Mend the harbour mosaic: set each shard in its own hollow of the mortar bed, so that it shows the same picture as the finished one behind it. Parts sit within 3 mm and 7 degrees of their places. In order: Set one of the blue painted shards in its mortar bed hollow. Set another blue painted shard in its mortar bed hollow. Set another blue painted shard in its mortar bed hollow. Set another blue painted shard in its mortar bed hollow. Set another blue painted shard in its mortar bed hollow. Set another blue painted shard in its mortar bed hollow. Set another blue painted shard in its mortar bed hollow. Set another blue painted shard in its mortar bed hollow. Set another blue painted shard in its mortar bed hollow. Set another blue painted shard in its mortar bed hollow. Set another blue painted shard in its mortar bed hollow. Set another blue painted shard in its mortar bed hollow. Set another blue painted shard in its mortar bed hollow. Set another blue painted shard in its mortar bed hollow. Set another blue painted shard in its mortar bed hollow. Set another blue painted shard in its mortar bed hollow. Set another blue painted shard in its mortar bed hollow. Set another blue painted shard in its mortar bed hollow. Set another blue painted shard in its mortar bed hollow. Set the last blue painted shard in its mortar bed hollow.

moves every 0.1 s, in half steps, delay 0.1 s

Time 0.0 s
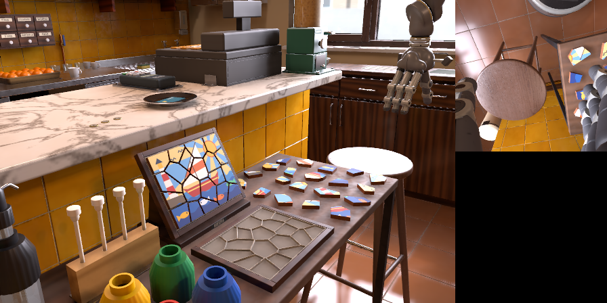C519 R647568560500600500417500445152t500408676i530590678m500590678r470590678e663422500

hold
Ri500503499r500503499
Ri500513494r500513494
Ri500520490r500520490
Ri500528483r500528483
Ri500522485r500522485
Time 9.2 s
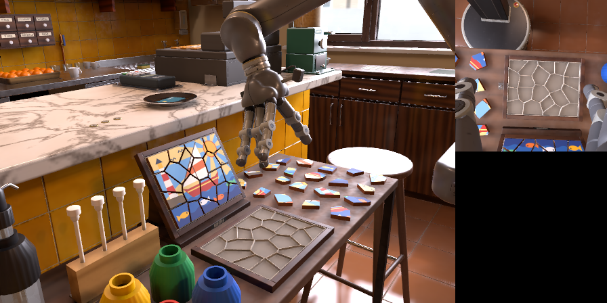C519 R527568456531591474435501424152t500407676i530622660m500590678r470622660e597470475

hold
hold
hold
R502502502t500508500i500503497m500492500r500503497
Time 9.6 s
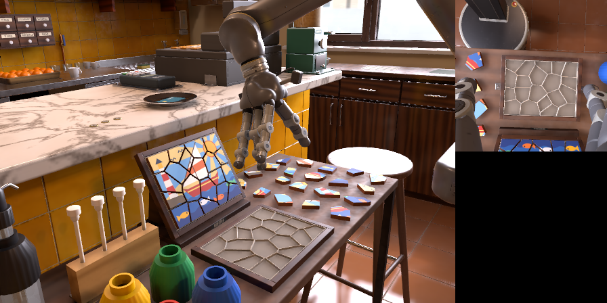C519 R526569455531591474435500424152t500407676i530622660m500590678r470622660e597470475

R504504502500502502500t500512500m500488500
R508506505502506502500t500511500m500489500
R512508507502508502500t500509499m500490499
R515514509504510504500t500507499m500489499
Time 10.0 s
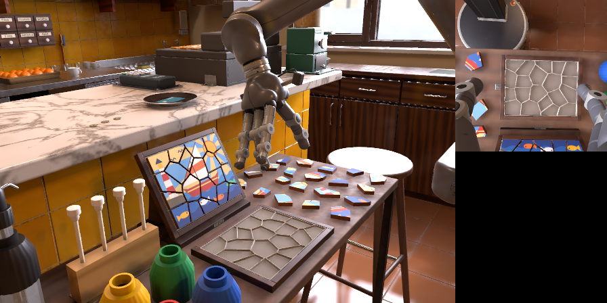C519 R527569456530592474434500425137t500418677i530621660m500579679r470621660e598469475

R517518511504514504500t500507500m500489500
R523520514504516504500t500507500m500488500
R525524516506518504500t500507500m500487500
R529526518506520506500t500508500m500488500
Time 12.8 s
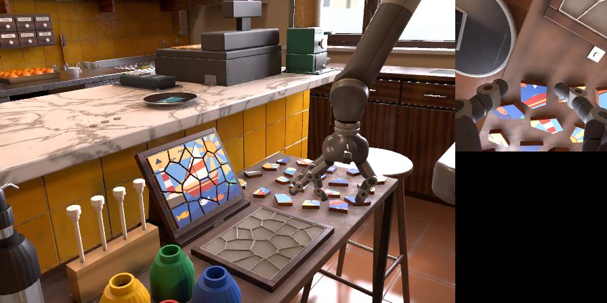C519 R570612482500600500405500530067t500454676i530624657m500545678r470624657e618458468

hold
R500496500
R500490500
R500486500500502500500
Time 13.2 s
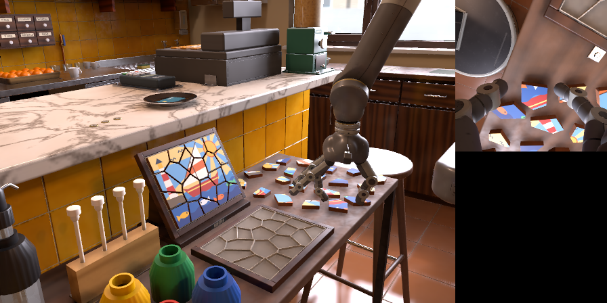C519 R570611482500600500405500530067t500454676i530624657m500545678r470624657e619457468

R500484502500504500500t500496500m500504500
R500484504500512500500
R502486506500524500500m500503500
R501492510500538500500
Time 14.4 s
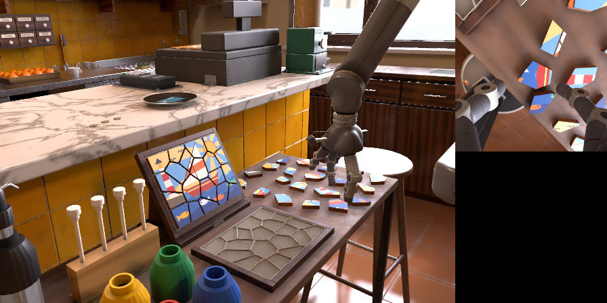C519 R571609491500600500491500600074t500450676i530624657m500548678r470624657e620457466

R501514514500560500500
R501514510502542500500
R501512508502528500500
R500508504500516500500
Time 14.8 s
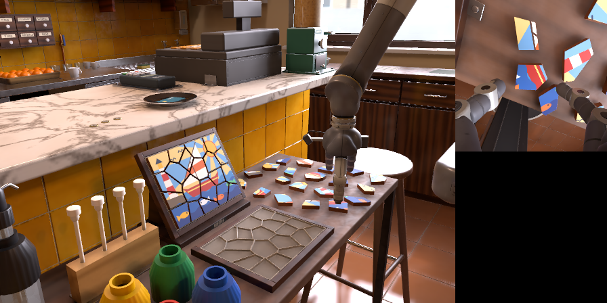C519 R571612494500600500531500595074t500450676i530624657m500548678r470624657e616458466

R500504502
hold
R502500500500500500500
R500500500
hold
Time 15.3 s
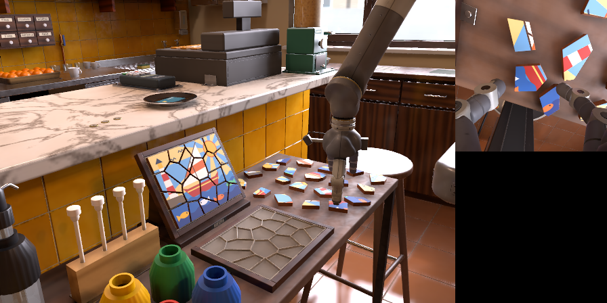C519 R571613494500600500536500593074t500450676i530624657m500548678r470624657e614459466

R500502500
R500504500
R500508500
R498510500
R500510500
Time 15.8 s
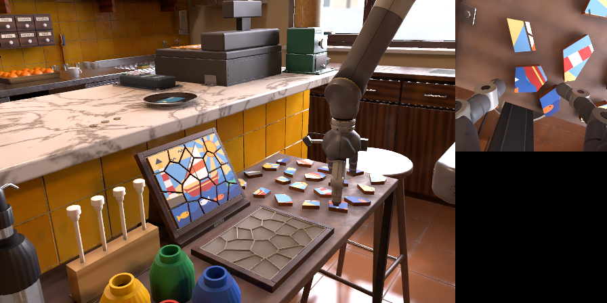C519 R571614494500600500536500593074t500450676i530624657m500548678r470624657e613460467

R500510500
R500512500
R500512500
R500510500
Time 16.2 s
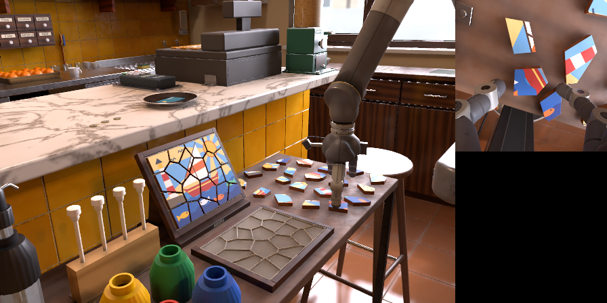C519 R571616494500600500536500593074t500450676i530624657m500548678r470624657e611460467

R500508498
R500508500
R500508500
R500506500
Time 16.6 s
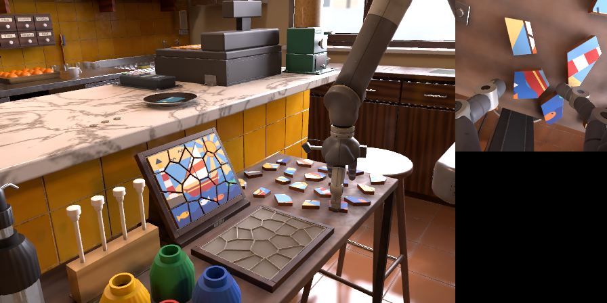C519 R571618494500600500536500593074t500450676i530624657m500548678r470624657e609461468

R500506500
R500506500
R500506500
R500506500
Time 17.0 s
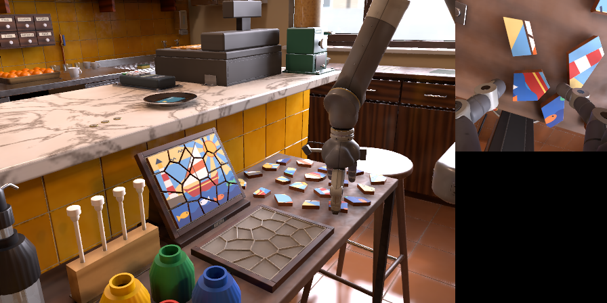C519 R571620494500600500536500593074t500450676i530624657m500548678r470624657e607462469

R500506500
R500508500
R500508500
R500500500
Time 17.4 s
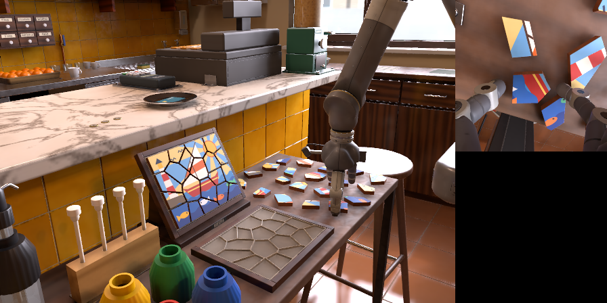C519 R571621494500600500536500593074t500450676i530624657m500548678r470624657e606463469

hold
hold
hold
hold
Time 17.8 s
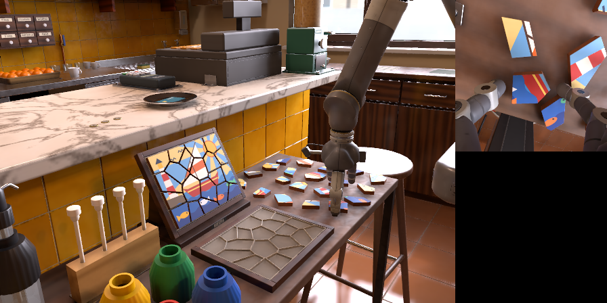C519 R571621494500600500536500593074t500450676i530624657m500548678r470624657e606463469

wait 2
Rt500504500m500496500
Rt500505500m500495500
Rt500505500
Rt500505500m500495500
Rt500505500m500495500
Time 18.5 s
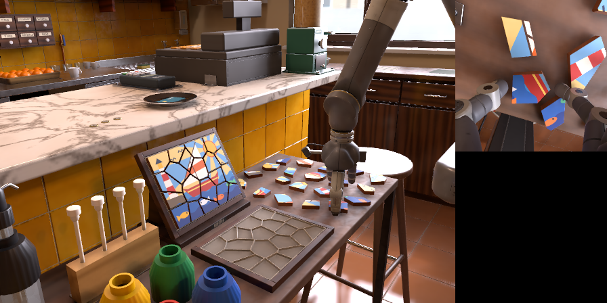C519 R571621494500600500536500593067t500454676i530624657m500545678r470624657e606463469

Rt500505500m500495500
Rt500505500m500495500
Rt500505500m500495500
Rt500505500m500495500
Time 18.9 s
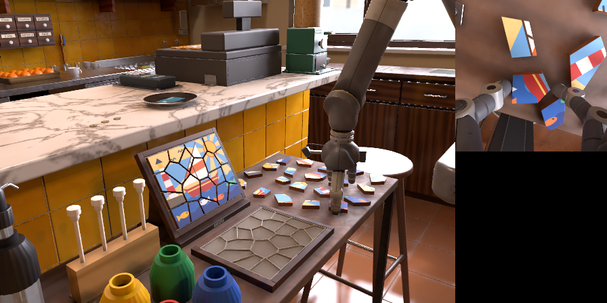C519 R571621494500600500536500593055t500460676i530624657m500539678r470624657e606463469

Rt500505500m500495500
Rt500502500m500497500
Rt500504499i500496504m500492499r500496504
Rt500505498i500493506m500490498r500493506
Ri500493506r500493506
Rt500507499i500492506m500490498r500492506
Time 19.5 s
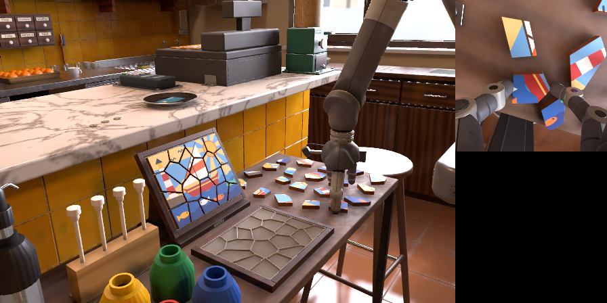C519 R571621494500600500536500593053t500462676i530622660m500538678r470622660e606463469

Ri500492506r500492506
Ri500492506r500492506
R500498500t500506499i500492505r500492505
R500488500i500492505r500492505
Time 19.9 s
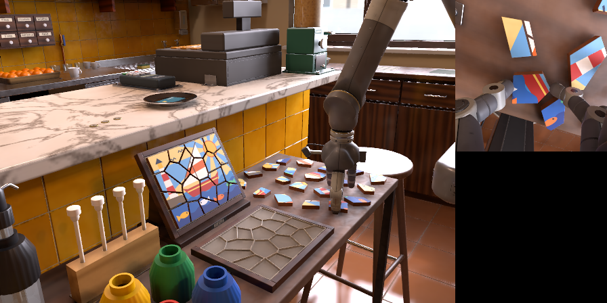C519 R571621494500600500536500593052t500462676i530612667m500538678r470612667e606463469

R500476500i500492505r500492505
R500468500i500492505r500492505
R496466498500498500500
R479468488502492500500
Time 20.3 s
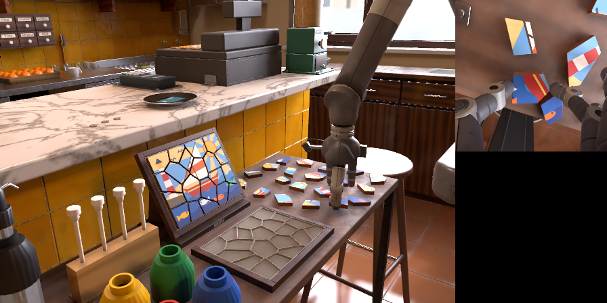C519 R571617494500600500536500593052t500462676i530603673m500538678r470603673e610461467

R460472477502486500500
R439480459502480498500
R420490444502472498500
R408496423502464500500
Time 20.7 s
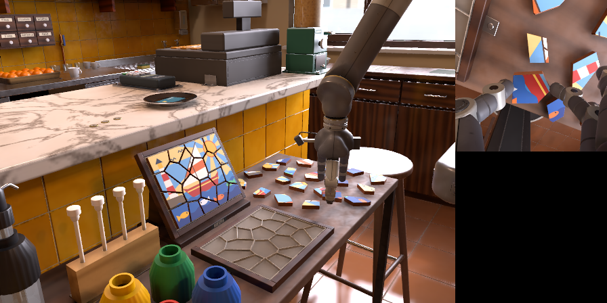C519 R560610487500600501524499597052t500462676i530599675m500538678r470599675e610460462

R403500406502460500500
R406502395502458500500
R412506391502460500500
R425508398502464502500
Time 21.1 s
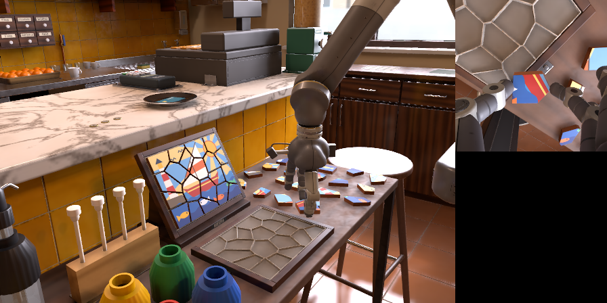C519 R539610466500600504493497600052t500462676i530599675m500538678r470599675e600466453

R439508411502468502500
R455506434502476502500
R469508454500484502500
R484506475500490502500
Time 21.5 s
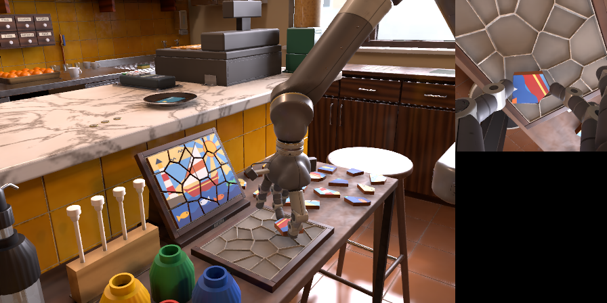C519 R527612450499600505473495596052t500462676i530599675m500538678r470599675e594470448

R493502491
hold
hold
hold
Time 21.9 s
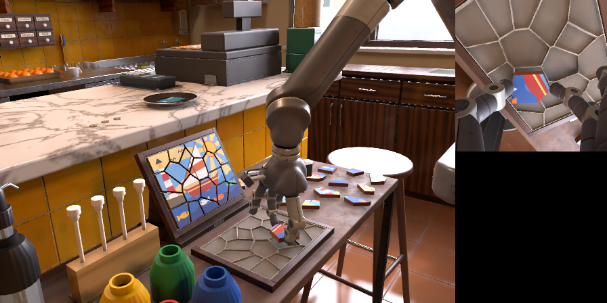C519 R525613447498600506469494595052t500462676i530599675m500538678r470599675e593471446

R502504502
R502508502498500500500
R500510500
R500512500
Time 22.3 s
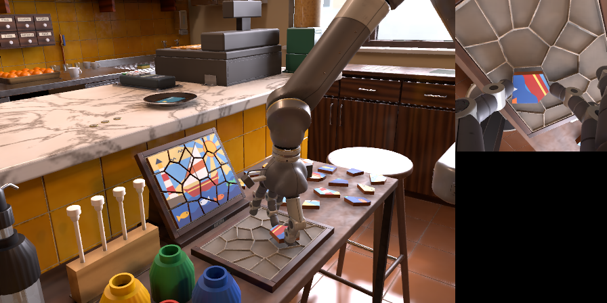C519 R525614447498600505469495595052t500462676i530599675m500538678r470599675e592471447

R500512500
R500512500
R500508500
R502504500t500505499m500493499
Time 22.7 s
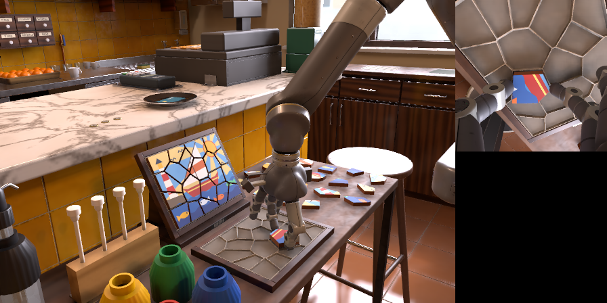C519 R525617447498600505469495595052t500462676i530599675m500538678r470599675e591473447

Rt500502500m500497500
Rt500499500m500501500
Rt500498500m500502500
Rt500497500m500503500
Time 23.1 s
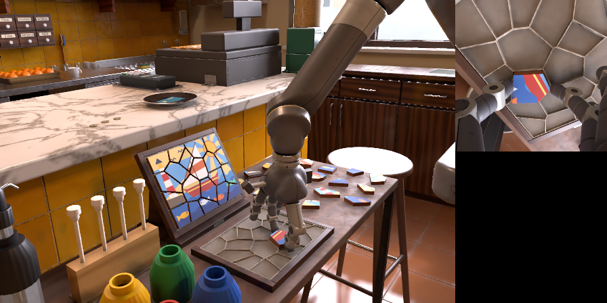C519 R525617447498600505469495595054t500461676i530599675m500539678r470599675e590473447

Rt500496500m500503500
Rt500496500i500503498r500503498
Ri500514492m500501500r500513492
Ri500519487r500519487
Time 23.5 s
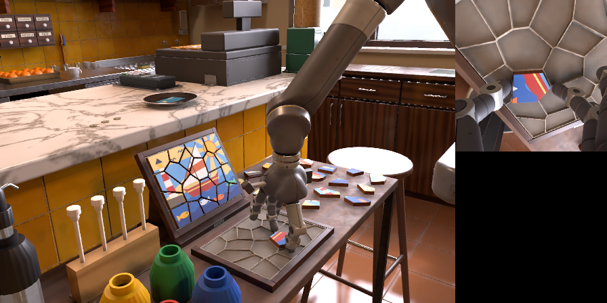C519 R525617447498600505469495595060t500458676i530601674m500542678r470601674e590473447

R500500500i500517488r500519487
Ri500510492r500513490
Rr500508494
hold
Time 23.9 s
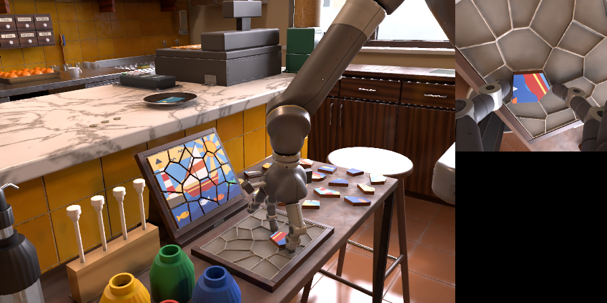C519 R525617447498600505469495595061t500457676i530618663m500542678r470621660e590473447

Ri500505496
R500492500r500501499
R500484500
R502478502
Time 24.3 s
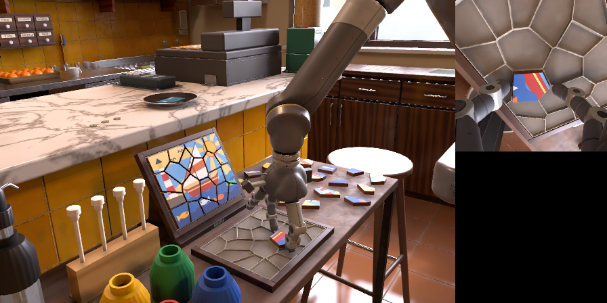C519 R525616447498600505469495595061t500457676i530623658m500542678r470622659e591473447

R504478506t500498500m500501500r500503497
R508478521500498500500
R515482537t500499500
R524486560500498500500
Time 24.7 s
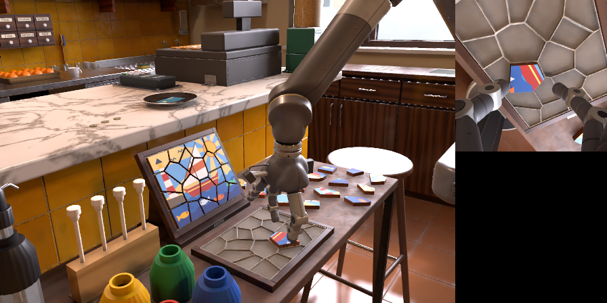C519 R527612450498600505468495595063t500456676i530624658m500542678r470622659e594470448

R534492583
R542496603498496500500i500501499
R549500620r500504496
R553500626498496498500
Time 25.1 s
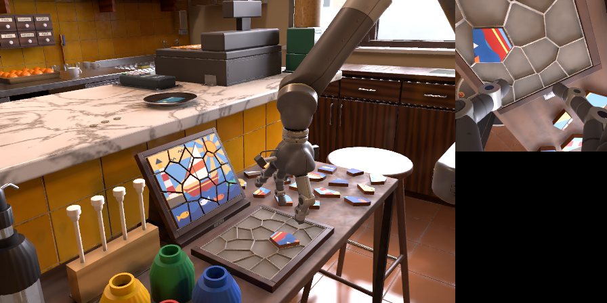C519 R535610469498600504466496594063t500456676i530624657m500542678r470622659e599466456

R555500626498496498500
R554500628498496498500
R554500630
R552502628500496498500
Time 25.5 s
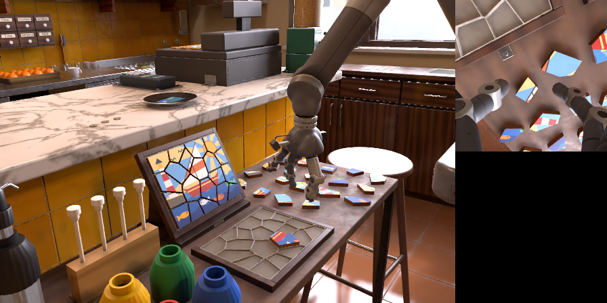C519 R547610498499600502463498593063t500456676i530625657m500542678r470622659e604464470

R553506626498496498500
R553508626498496500500
R551510624500496500500
R546512610
